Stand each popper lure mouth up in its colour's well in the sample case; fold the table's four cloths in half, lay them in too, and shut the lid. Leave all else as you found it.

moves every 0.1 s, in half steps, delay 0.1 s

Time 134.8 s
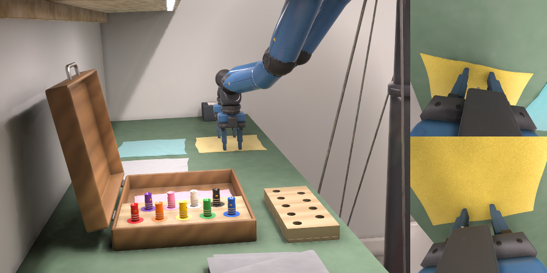C513 R513613736500600500400500495049e577529696 L516613686500600500400500495042e550529618

hold
R500506500498500500497
hold
hold
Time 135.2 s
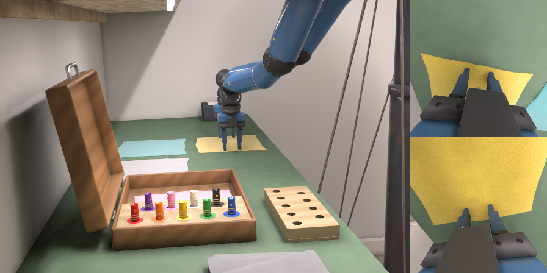C513 R513613736500600500400500495042e577529696 L516613686500600500400500495042e550529618

R500506500500500500495 L500504498500500500496
hold
hold
hold
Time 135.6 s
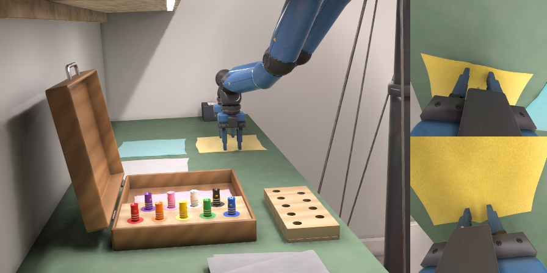C513 R513613736500600500400500495038e577529696 L516613686500600500400500495038e550529618

R500506500498500500494 L498504500498500500493
hold
R500506500500500500497
hold
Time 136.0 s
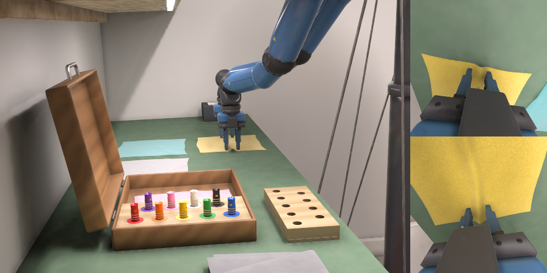C513 R513613736500600500400500495030e577529696 L516613686500600500400500495031e550529619

hold
R500506498498500500495 L500504500500500500494
hold
L500504500500500500497
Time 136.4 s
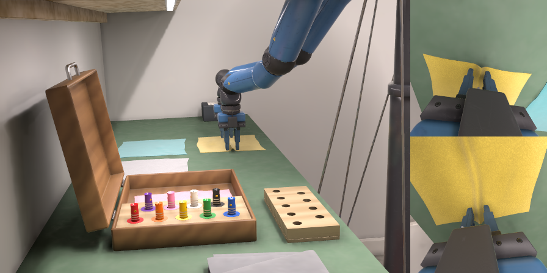C513 R513613736500600500400500495025e577529697 L516613686500600500400500495026e550529619

hold
R500506500500500500494 L500504500500500500496
hold
R500506500500500500497 L498504498500500500497
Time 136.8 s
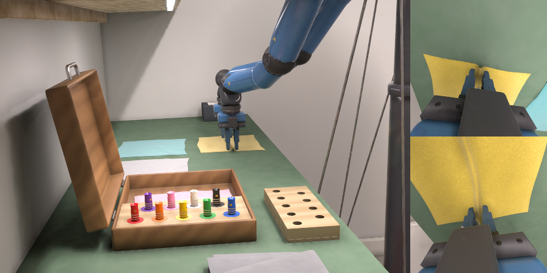C513 R513613736500600500400500495020e577529696 L516613686500600500400500494019e550529619

R500506500498500500493 L498504498500500500493
hold
L500504500
R502506500500500500495 L500504500500500500496
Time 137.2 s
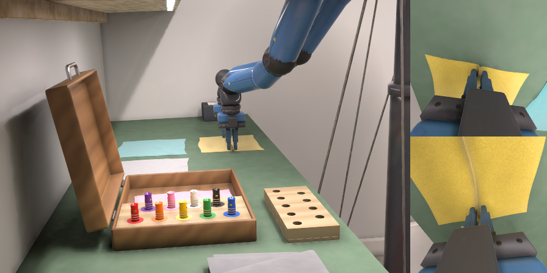C513 R513613736500600500400500495013e577529697 L516613686500600500400500494013e550529618

hold
L500504498500500498497
hold
L500504498498500500505
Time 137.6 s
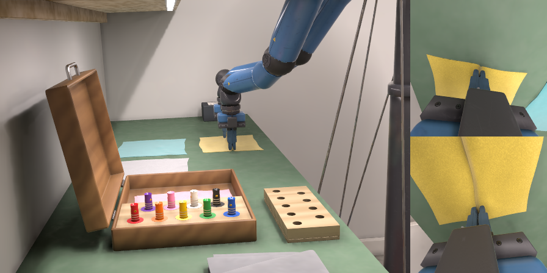C513 R513613736500600500400500495007e578529696 L516613686500600500400500494003e550529618

R500506498500500500495 L500504498498500500495
hold
hold
hold
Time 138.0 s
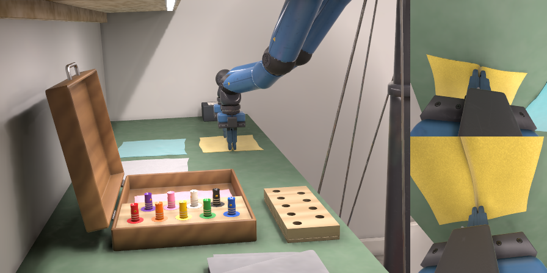C513 R513613736500600501400500495002e578529696 L516613686500600500400500494003e550529619

L500504500500500500500
hold
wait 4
R500500498 L500500500
R500496498 L500494500
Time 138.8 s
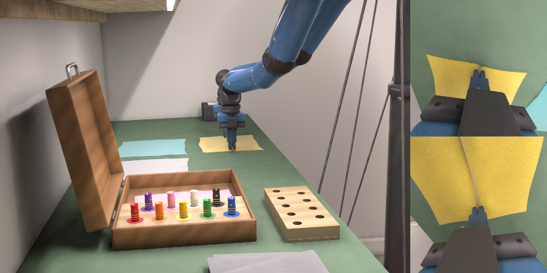C513 R513613736500600500400500495002e578529696 L516613686500600500400500494002e550529618

R500484500 L500484498
R502472500 L500474498
R502468500 L502468498
R502466500 L502464500
